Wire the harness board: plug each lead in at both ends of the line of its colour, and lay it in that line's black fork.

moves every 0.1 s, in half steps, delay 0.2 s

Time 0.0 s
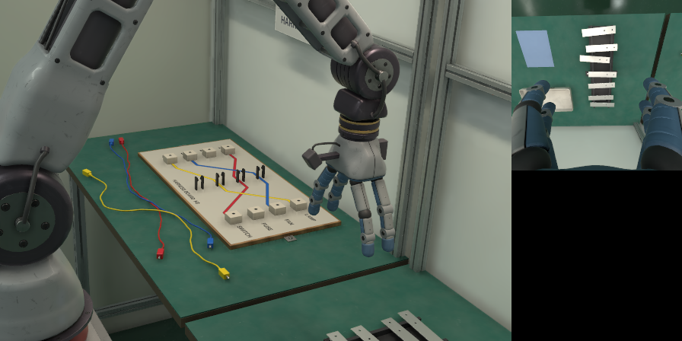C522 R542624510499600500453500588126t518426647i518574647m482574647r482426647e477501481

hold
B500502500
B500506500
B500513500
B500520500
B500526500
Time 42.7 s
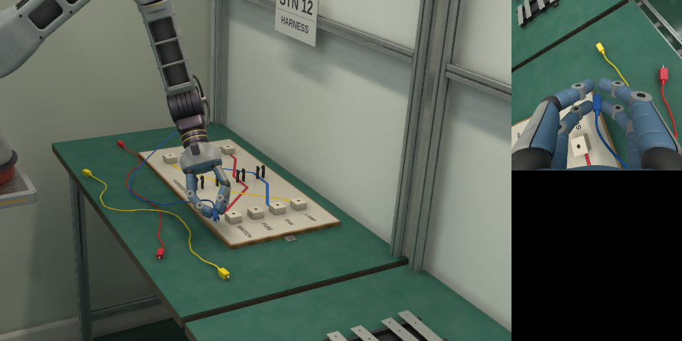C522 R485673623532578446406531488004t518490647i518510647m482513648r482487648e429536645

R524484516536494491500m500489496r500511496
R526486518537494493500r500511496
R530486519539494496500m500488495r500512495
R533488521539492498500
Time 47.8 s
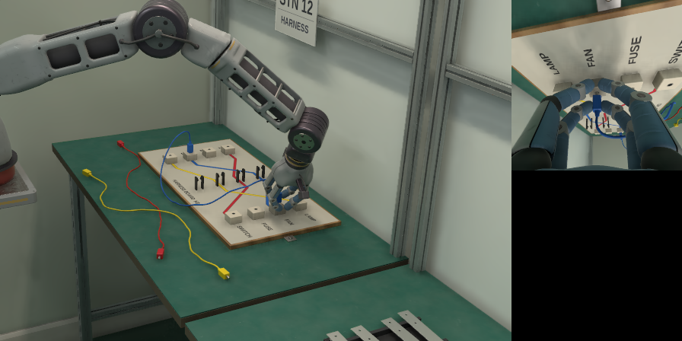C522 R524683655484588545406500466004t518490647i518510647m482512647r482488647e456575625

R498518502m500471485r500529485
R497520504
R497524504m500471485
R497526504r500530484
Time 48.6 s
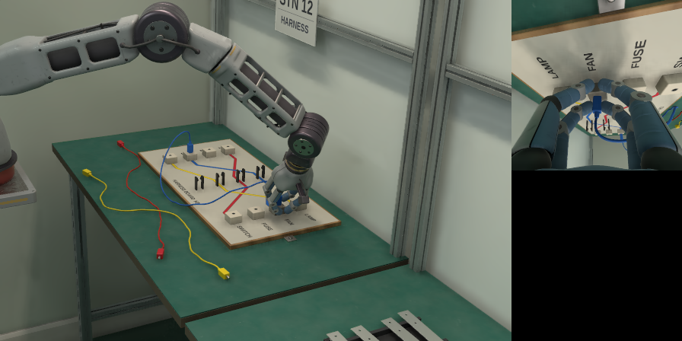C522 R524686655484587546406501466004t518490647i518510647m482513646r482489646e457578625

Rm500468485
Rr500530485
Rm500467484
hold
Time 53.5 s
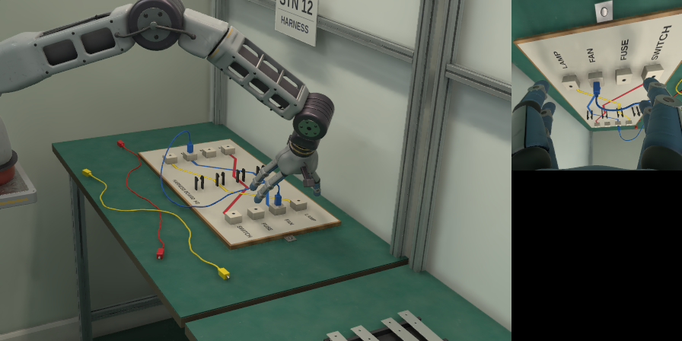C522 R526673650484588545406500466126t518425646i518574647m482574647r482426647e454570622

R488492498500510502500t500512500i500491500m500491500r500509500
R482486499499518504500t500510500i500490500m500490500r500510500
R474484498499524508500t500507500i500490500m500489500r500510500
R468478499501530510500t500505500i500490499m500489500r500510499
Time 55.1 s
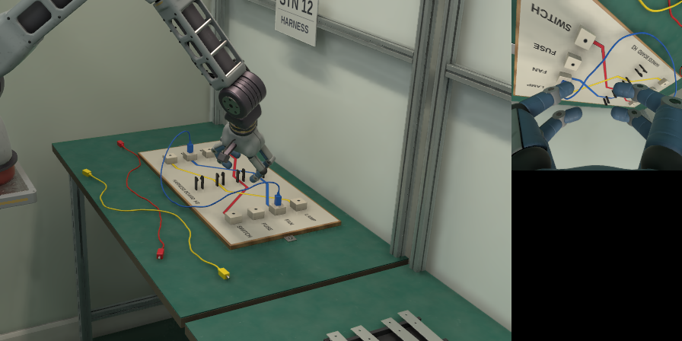C522 R497661653506586550418476552040t518468633i518524631m482523631r482476631e433536622

R458496512499536510500t500507499i500495500m500495500r500505500
R458496514499536510500t500506500
R457496516501536510500t500506500m500498500r500503500
R457498516500536512500t500506500
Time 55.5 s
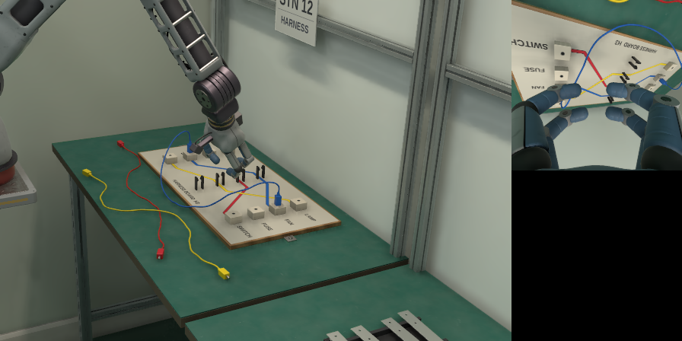C522 R489660656513587547435472570027t518476631i518519631m482518631r482481631e426529625

R457500516500534512500t500505500
R459502518501534510500t500501498i500496498m500496498r500504498
R459504518501536510500t500500499i500499500m500500499r500500499
R461506520499536510500t500501500m500501500r500499500
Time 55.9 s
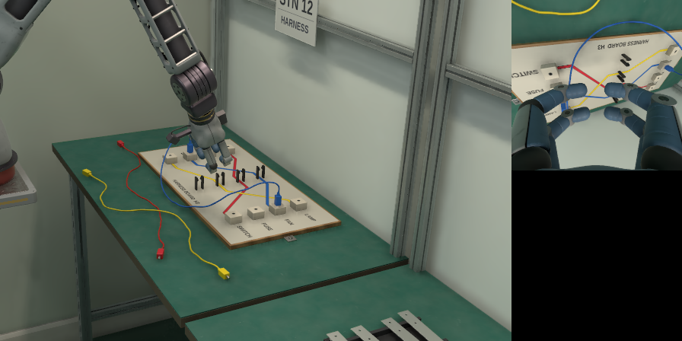C522 R479660660519588543461466586019t518481630i518516630m482516630r482484630e420525628

R461508520499536510500i500502501m500502501r500498501
R461510520501536510500
R463510521501536510500i500501500
R465514521501536510500
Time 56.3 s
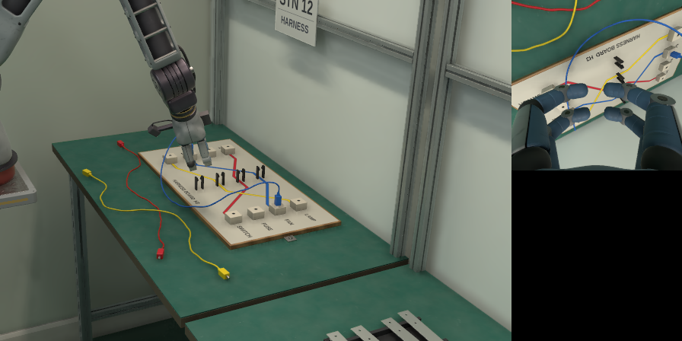C522 R471662663523590538485465592018t518482631i518517631m482517630r482483631e415522632

R464516523501534510500
R467518521501534510500
R468520522501536510500
R470524522501536510500
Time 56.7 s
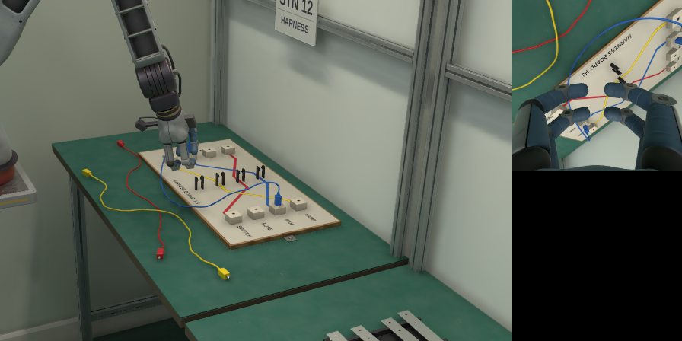C522 R463666668525592531516464592019t518483631i518517631m482517631r482483631e413521638

R474526524499536510500
R476530523499536510500
R481532521501536510500
R485532520501536510500
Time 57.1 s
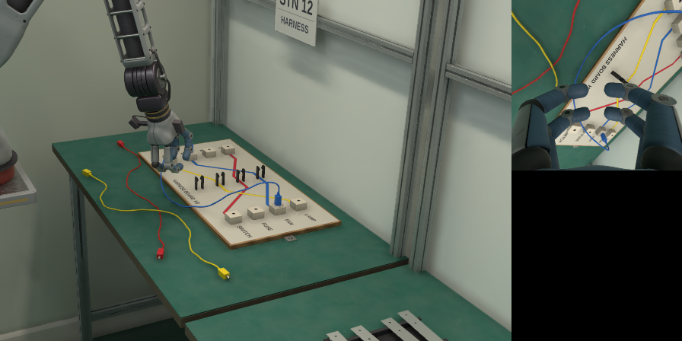C522 R457672673525594524543467584019t518483631i518517631m482517631r482483631e413523646

R489534521501536510500
R491534519499538510500
R496534516499538510500
R498532514501536510500
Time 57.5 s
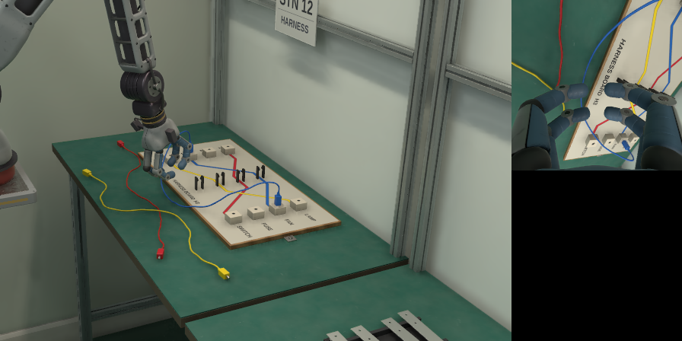C522 R455678677524595518564471571019t518483631i518517631m482517631r482483631e416528654

R500530512501534508500
R501524510501530508500
R503520508499524506500
R501514506499518504500
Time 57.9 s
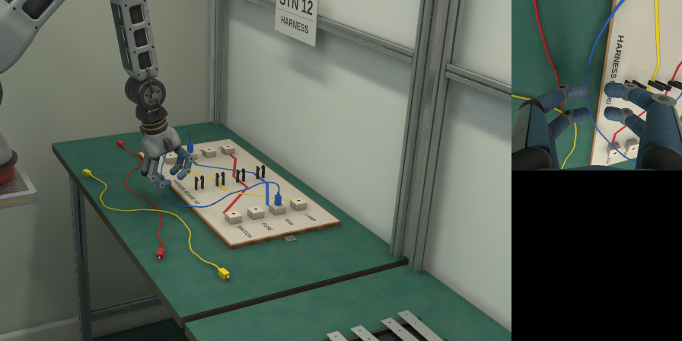C522 R455685680521597512583476551019t518483631i518517631m482517631r482483631e419533659

R499508504500510502500
R500502500500504502500
hold
R500500500
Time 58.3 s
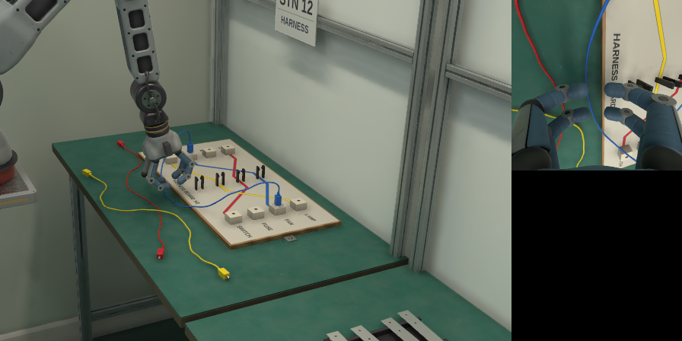C522 R454686680520597510586478545019t518483631i518517631m482517631r482483631e420535661

hold
R498502502
R493508505
R487518506500502502500
R482528510499502504500
R484534512499502504500
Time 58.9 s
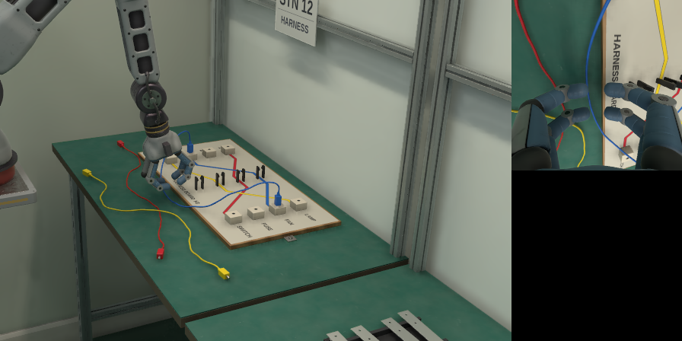C522 R453688681519598510587478545019t518483631i518517631m482517631r482483631e421536663

R490534511497500504500
R497528506497500504500
R500518502
R502510500
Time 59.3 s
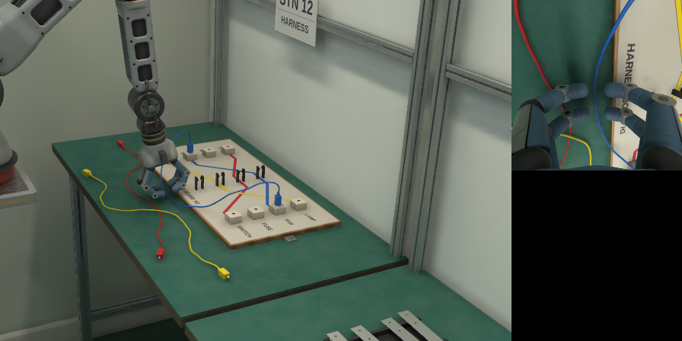C522 R451695683517598509587481545019t518483631i518517631m482517631r482483631e424542667

hold
hold
R500504500t500501500i500500501m500499500r500501500
R500506500t500505500i500496500m500496500r500505500
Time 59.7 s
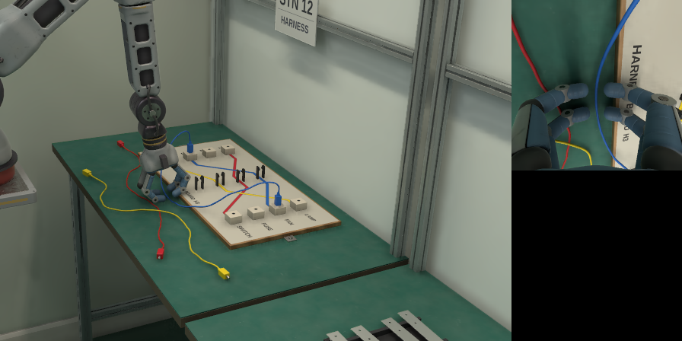C522 R451696683516598509588482545018t518483631i518517630m482517630r482483631e424543668

R500508500
Rt500504500i500496501m500496501r500505500
Rt500503500i500496501m500496501r500505500
Rt500503500m500496501r500505500
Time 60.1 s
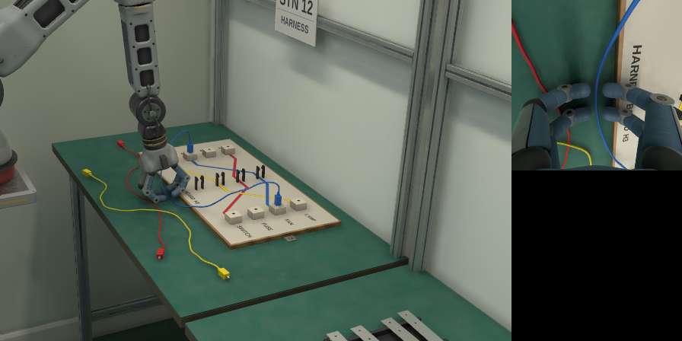C522 R451697683517598509588481545011t518487631i518514629m482514630r482487631e425543668

Rt500503500i500496501m500496501r500505500
Rt500504500i500496501m500496501r500505500
R498502500t500504500i500496501m500496501r500505500
R500496500500500502500t500504500i500496500m500495500r500504500
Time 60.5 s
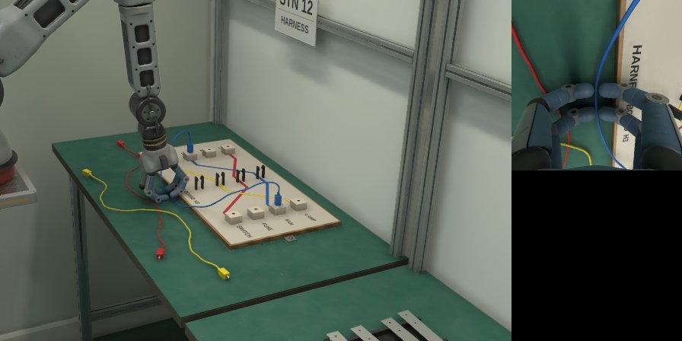C522 R451697683517598509588481545003t518490631i518509630m482509630r482492631e425543668

R506484503t500505500i500495500m500495500r500506500
R511470506502500502500t500505499i500494499m500494499r500506499
R525456512t500503499i500496499m500493499
R542446518504502501500t500504497i500495497m500494496r500506496
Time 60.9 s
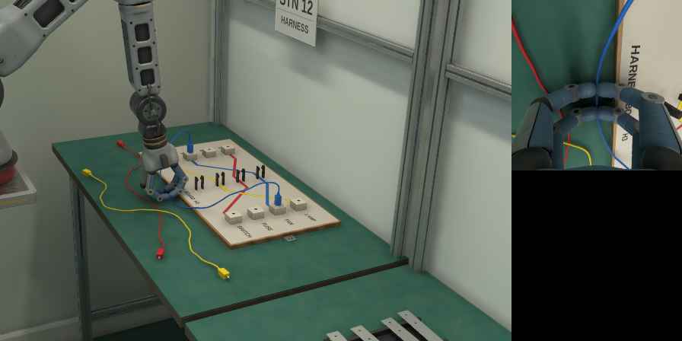C522 R452694684516598509588482545000t518493632i518507632m482507632r482495633e423540666

R560442529506502501500t500506496i500491495m500491494r500509494
R576446535506500501500t500508494i500489493m500488492r500512492
R587456541
R593468544i500489493m500489493
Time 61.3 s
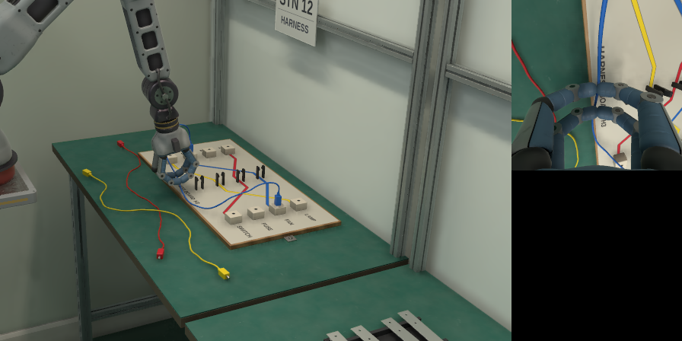C522 R464682689515598513588481543000t518494632i518507632m482506632r482495632e420535661

R596480547500498500500
R598490547500498502500
R598502547498498502500
R593508544494498501500
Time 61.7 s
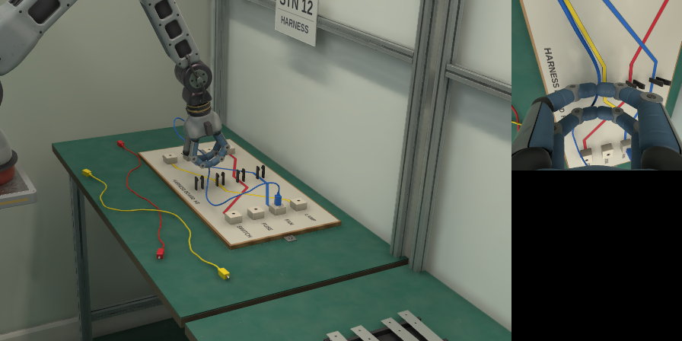C522 R485677699514598513588482544000t518494632i518507632m482506632r482495632e426541663

R577514538494498501500
R562516529494500501500
R542514518
R523510511498500500500
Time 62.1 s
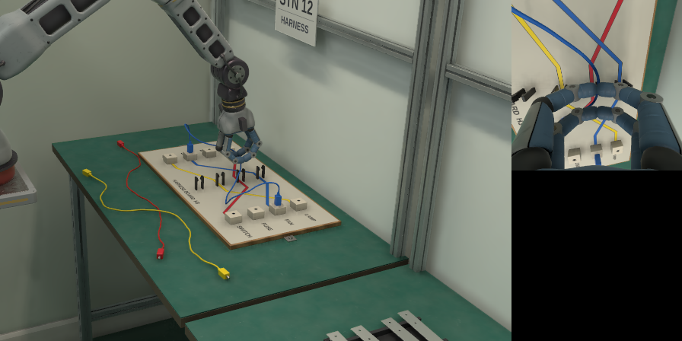C522 R502679707512599508588486546000t518494632i518507632m482506632r482495632e434554667

R509506505498500500500
hold
hold
hold
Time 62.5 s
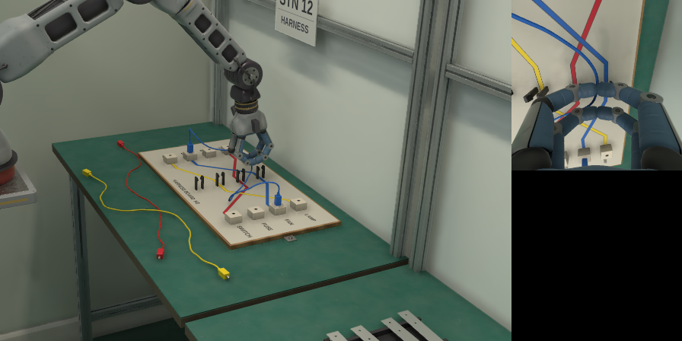C522 R505681708512599507588486546000t518494632i518507632m482506632r482495632e435558669

R506500503
R515500506
R523506511500498500500
R528510514
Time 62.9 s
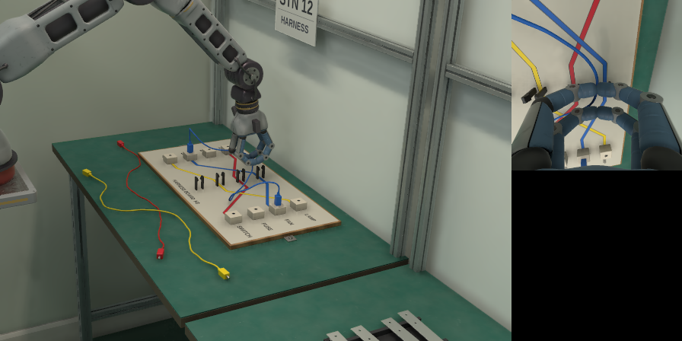C522 R507681709512599507588486546000t518494632i518507632m482506632r482495632e436559669

R525520512
R515528508
R507534505
R502534502
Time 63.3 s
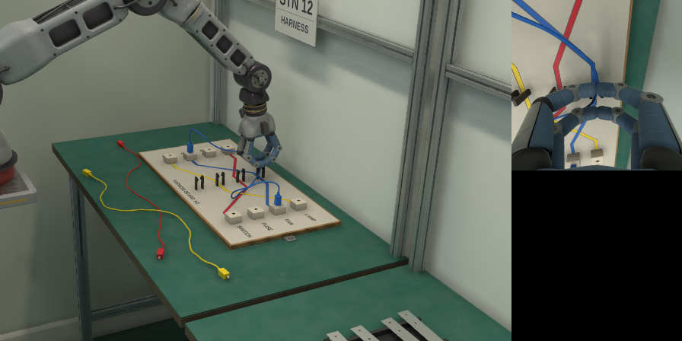C522 R511686712512599507587487547000t518494632i518507632m482506632r482495632e439565671

R500528500
R500524500
R500518500
R500510500
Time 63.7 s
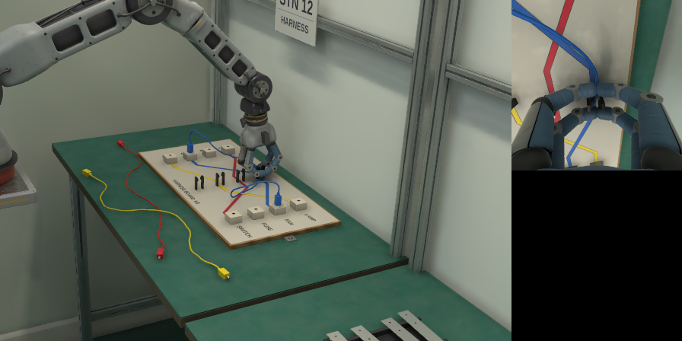C522 R512692712512599507587486547000t518494632i518507632m482506632r482495632e441570671

hold
R500502500
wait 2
Rr500511493
Rt500501496i500496495m500496495r500504495
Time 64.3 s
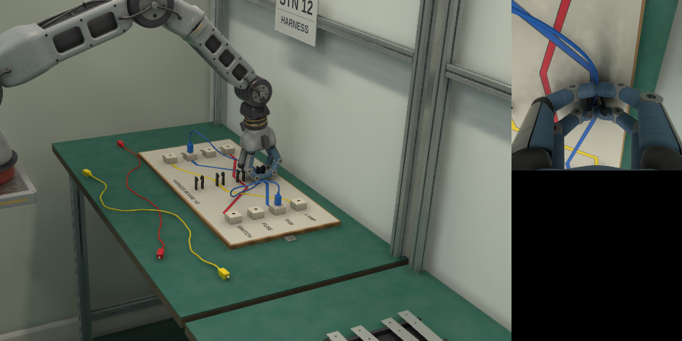C522 R512692712512599507587486547000t518494632i518507632m482506632r482495632e441571672

Rt500490500i500508498m500509498r500491498
Rt500483499i500517499m500517499r500482499
Rt500483500i500518500m500517500r500482500
Ri500512501
Rt500496500r500494500
hold
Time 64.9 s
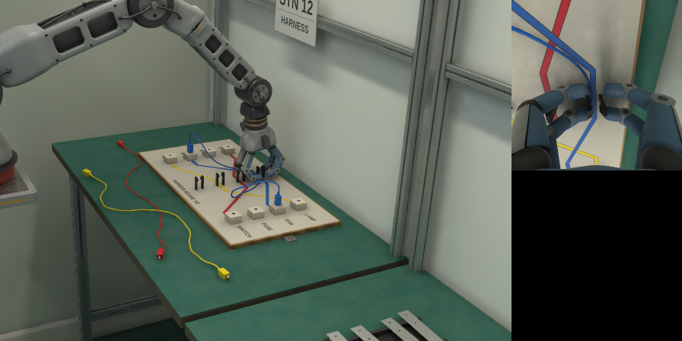C522 R512692712512599507587486547031t518476631i518523630m482522630r482478631e441571672

hold
Rt500501500
hold
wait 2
R500496500
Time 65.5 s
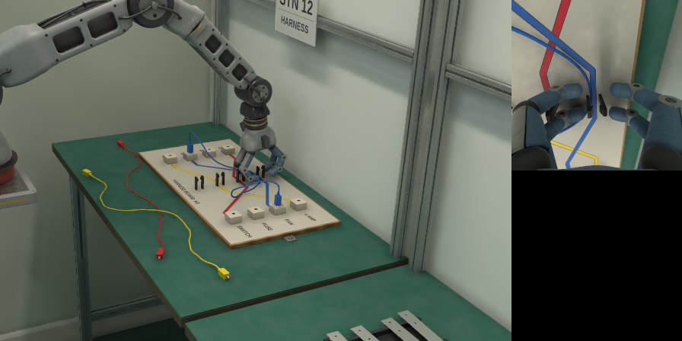C522 R512692712512599507587486547033t518476631i518524631m482524630r482476631e441571672

R500492500
R500482500
R500472500
R498452498498500502500
R494438497497500506500
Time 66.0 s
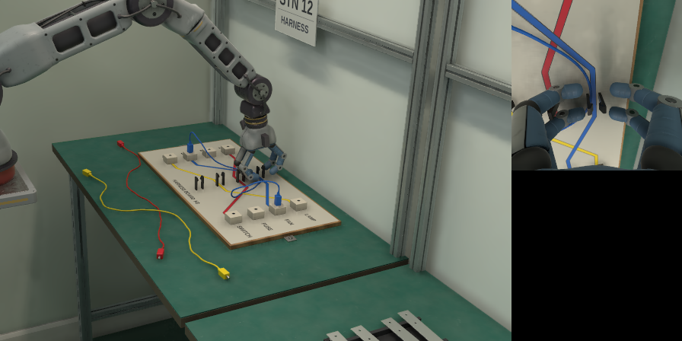C522 R512689712512599507587486547033t518476631i518524631m482524630r482476631e440568671

R485426492497500508500
R474424486495502509500
R462426480492502511500
R459438480492500511500
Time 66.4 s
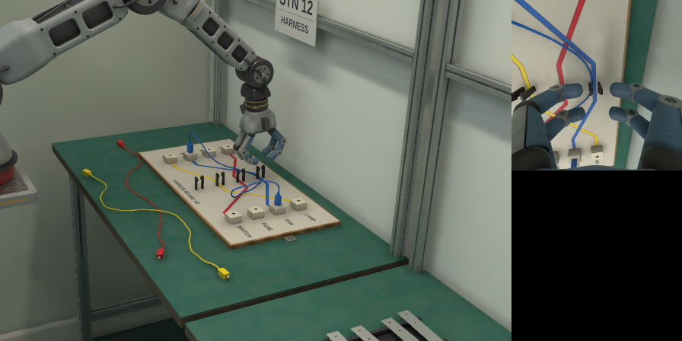C522 R508674710507600504588492546033t518476631i518524631m482524630r482476631e436558669

R466454481495500509500
R478472487
R489488494499500504500
R496496499
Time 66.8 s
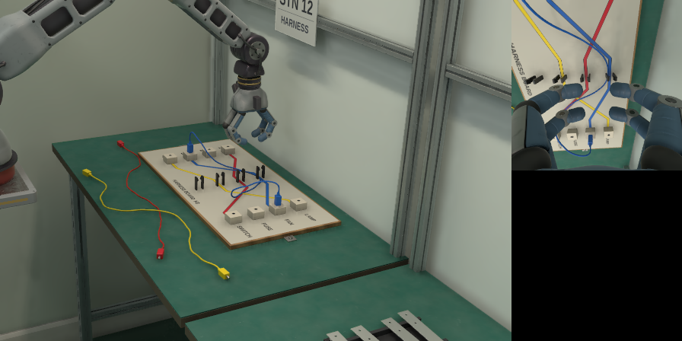C522 R501663706501600500589499546033t518476631i518524631m482524630r482476631e431550666

hold
hold
Rt500498502i500502502m500502502r500498502
Rt500488510i500512510m500513511r500488510
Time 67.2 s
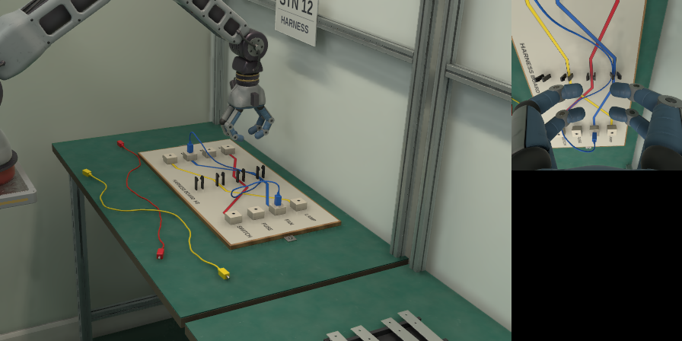C522 R500663706500600500589500547033t518476631i518524631m482524630r482476631e431549666

Rt500470516i500530516m500531517r500470516
Rt500460513i500538514m500538514r500462514
Rt500464505i500533507m500532506r500467507
Rm500519500
Rt500490499i500511499m500511499r500488499
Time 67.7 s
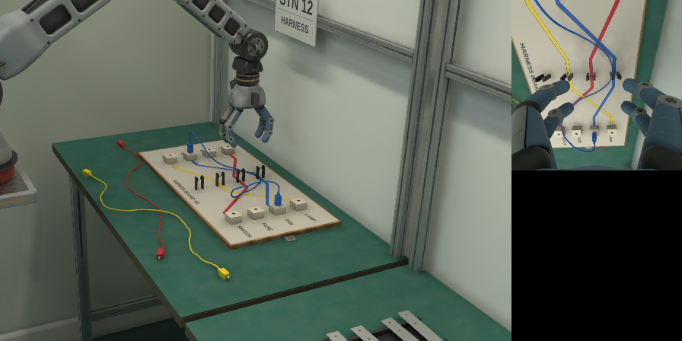C522 R500663706500600500589500547101t518441648i518558648m482558648r482443648e431550666

Ri500506499m500506499r500494499
Rt500499500
hold
R494498499t500507500i500497500m500496500r500503500
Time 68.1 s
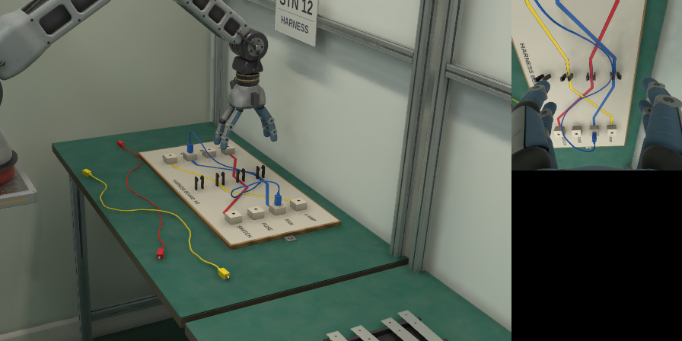C522 R500663706500600500588500547126t518426647i518574647m482573647r482426647e431550666

R484496500502500502500t500510500i500493500m500493500r500507500
R469492502507498505500t500512500i500490500m500490500r500509500
R451490503511496510500t500509500i500489500m500490500r500510500
R433486504516496513500t500507500i500489500m500490500r500510500
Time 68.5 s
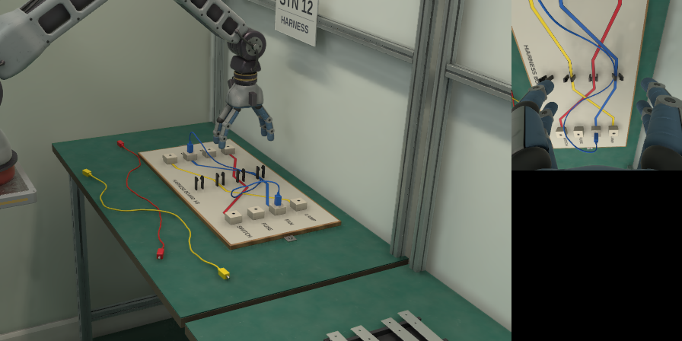C522 R495662706498600504588500547112t518437647i518565647m482565647r482435647e430547665

R416486506520494515500t500505500i500490500m500489500r500510500
R407488502522494517500t500504500i500490500m500489500r500510500
R402492504522494517500t500505500i500489500m500489500r500510500
R402494504522492517500t500506500i500489500m500489500r500510500
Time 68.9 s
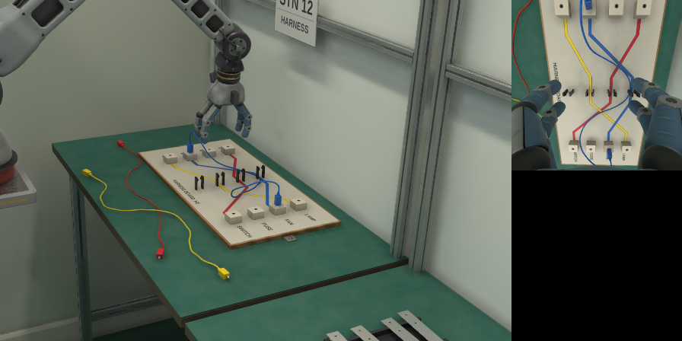C522 R477659707486597518586503551092t518444647i518553647m482552647r482447647e424538662

R402498504522492517500t500507500i500489500m500489500r500510500
R403502502522494517500t500508500i500489500m500489500r500511500
R403502502522494517500t500508500i500489500m500488500r500511500
R404506504521492519500t500508500i500489500m500488500r500511500
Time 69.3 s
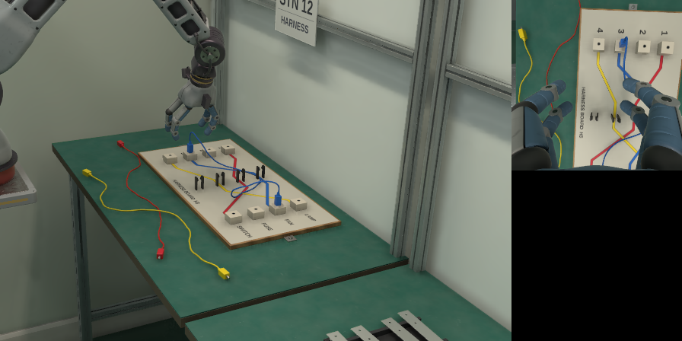C522 R455659709474591533583504556071t518453647i518540647m482539647r482459647e418531658

R404510504521492519500t500508500i500494500m500495500r500511500
R404512504522494517500t500509500i500494500m500495500r500505500
R403514502522494517500t500510500i500495500m500496500r500506500
R405518502524492518500
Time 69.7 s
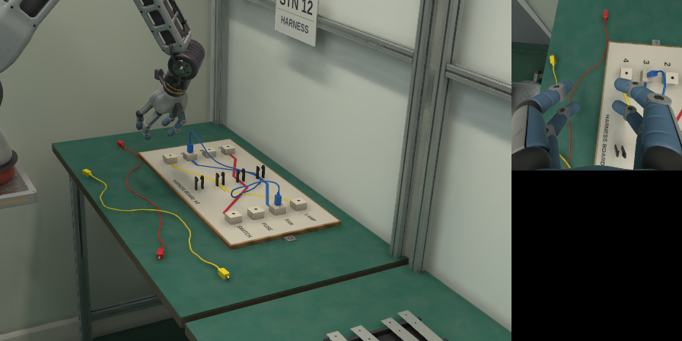C522 R434660710461581545579504561052t518463647i518531647m482531647r482469647e416529658

R407522502524492518500t500506498i500489497m500489497r500512497
R409528503522494517500t500502499i500499499m500499499r500501499
R411534503522494517500t500502499i500498499m500499499r500501499
R415540504522492517500t500502501i500504501m500505501r500495501
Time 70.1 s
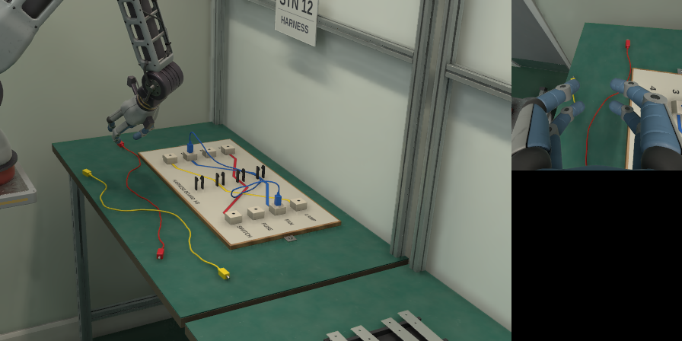C522 R413665712450566555576503565038t518470646i518524646m482524645r482476646e419533661

R423544503522492517500m500503501r500497501
R435544501520494515500
R450540499518496513500
R466532499515496510500
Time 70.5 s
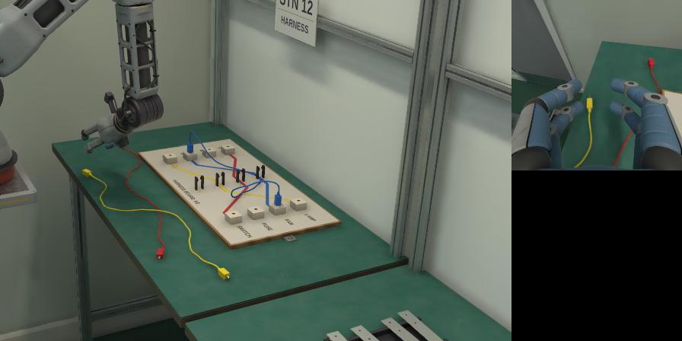C522 R398674712440551562573501569039t518472647i518527646m482527646r482472647e427546669

R480522499509498507500
R490512501505498505500
R496506499
R500502500500500500500
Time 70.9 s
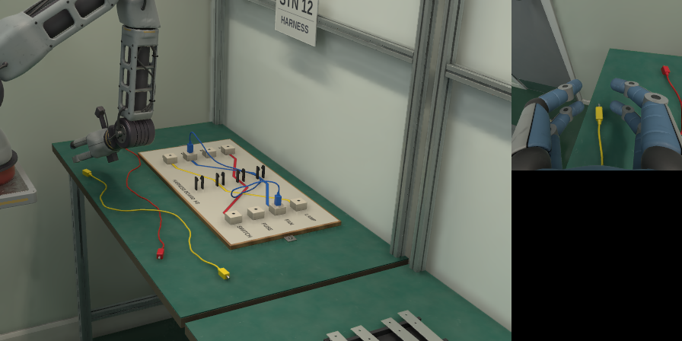C522 R394678712437544564571500570039t518472647i518527646m482528646r482472647e432556672

hold
hold
R500504500t500504500i500497500m500497500r500504500
R500508502t500505500i500495500m500495500r500505500
R502514502t500505500r500505500
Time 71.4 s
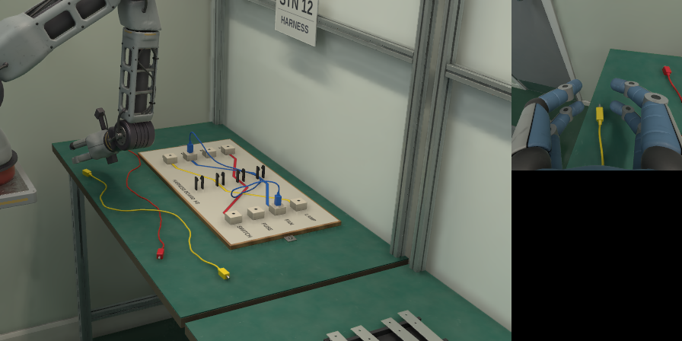C522 R394678712437544564571500570038t518473647i518527646m482527646r482473647e432556672

R504520503t500504500i500495500m500495500r500505500
R504526503t500504499i500495499m500495499r500506499
R502530502t500511496i500486495m500486495r500515495
R502532502t500501500i500499500m500499500r500502500
